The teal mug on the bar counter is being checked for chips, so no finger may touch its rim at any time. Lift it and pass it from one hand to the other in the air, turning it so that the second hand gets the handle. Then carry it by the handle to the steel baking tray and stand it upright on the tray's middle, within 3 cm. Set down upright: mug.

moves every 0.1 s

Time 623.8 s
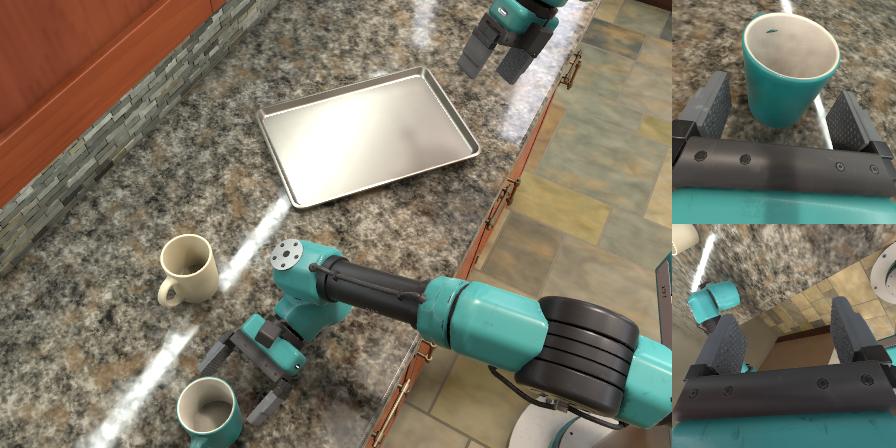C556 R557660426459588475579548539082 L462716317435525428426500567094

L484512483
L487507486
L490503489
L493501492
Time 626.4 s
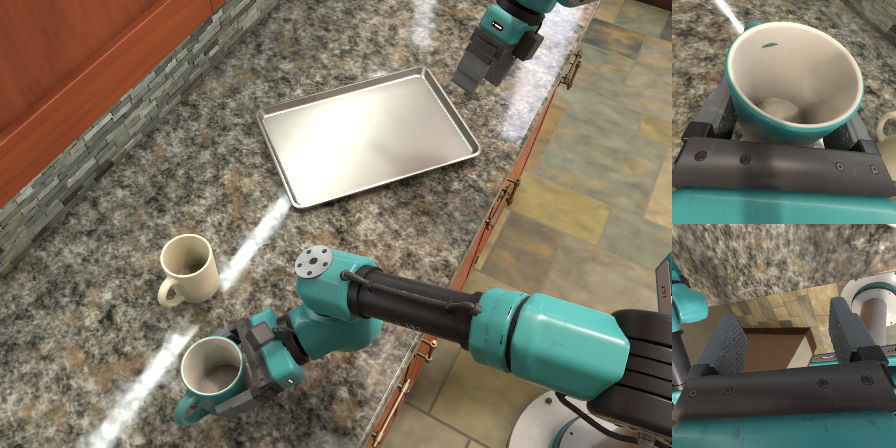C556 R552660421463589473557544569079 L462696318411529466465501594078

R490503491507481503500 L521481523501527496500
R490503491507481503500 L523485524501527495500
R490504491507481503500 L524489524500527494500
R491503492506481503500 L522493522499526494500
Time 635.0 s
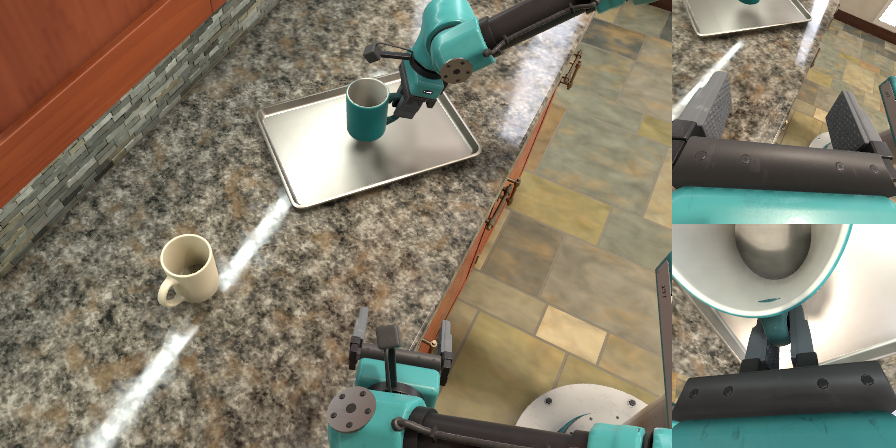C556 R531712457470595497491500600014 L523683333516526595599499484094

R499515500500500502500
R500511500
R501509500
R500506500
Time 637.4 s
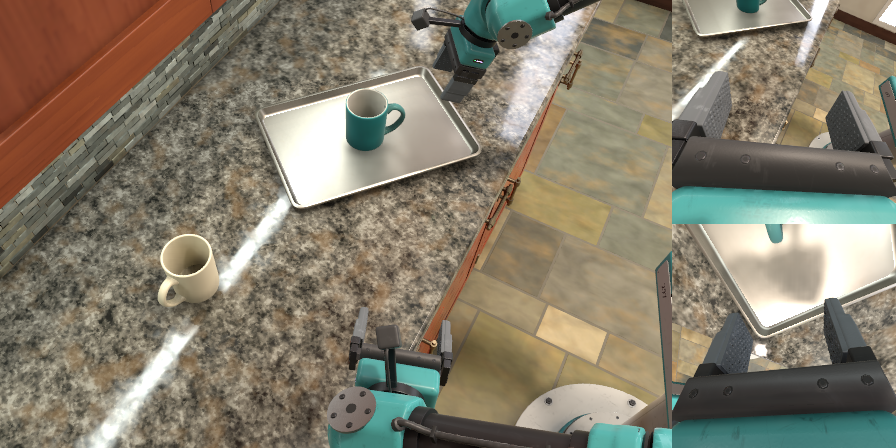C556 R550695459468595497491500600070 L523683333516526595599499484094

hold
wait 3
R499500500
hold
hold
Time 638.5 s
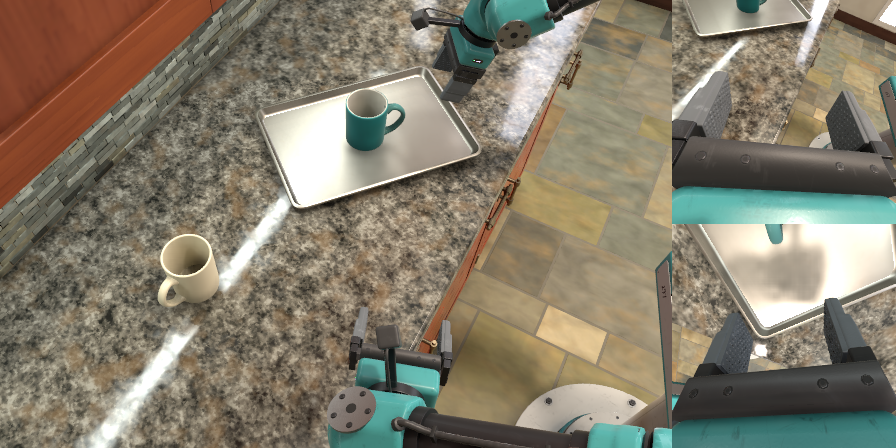C556 R550695459468595497491500600070 L523683333516526595599499484094

hold
hold
hold
hold
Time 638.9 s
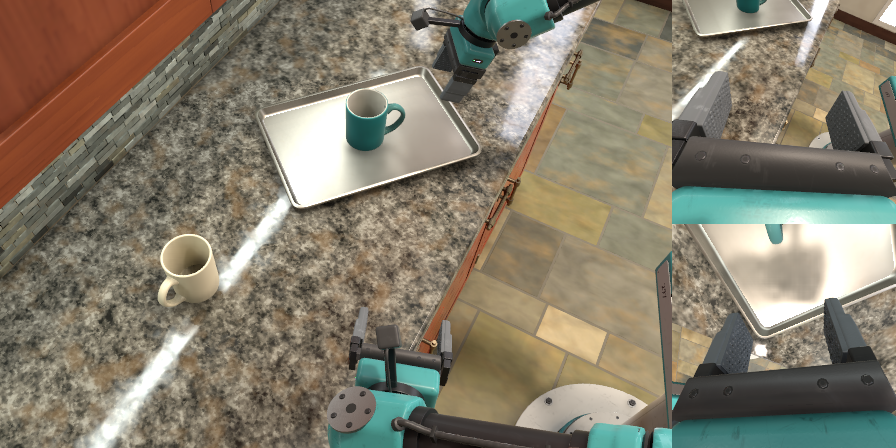C556 R550695459468595497491500600070 L523683333516526595599499484094

done
